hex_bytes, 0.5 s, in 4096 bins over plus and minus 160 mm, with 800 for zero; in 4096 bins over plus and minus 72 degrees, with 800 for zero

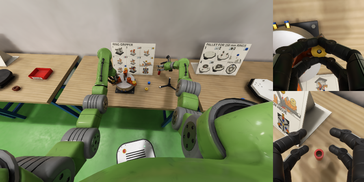R 237 622 712, -47 62 63, 80 0 60, 40, tips 18 -28 147, 18 28 147, -18 28 146, -18 -28 147. L -198 596 499, 0 100 0, -98 0 19, 0, tips 20 4 143, 18 -7 143, -18 -2 142, -18 4 143. Base. Camera 725, 0 83 56, 100 0 0

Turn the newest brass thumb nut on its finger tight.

800800800800800800AEC800800800800800800800800800800800800800800800808802B1FFFF8008478498007A58698007A1869800862863800800800
